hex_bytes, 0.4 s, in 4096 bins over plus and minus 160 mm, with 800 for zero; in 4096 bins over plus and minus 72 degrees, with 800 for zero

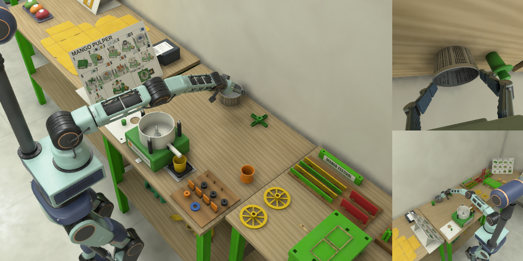R 169 1419 1641, 33 70 63, -89 0 46, 117. Base. Camera 2264, 0 72 69, 100 0 0

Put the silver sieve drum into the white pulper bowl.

7CC8027CD800800800397800800800
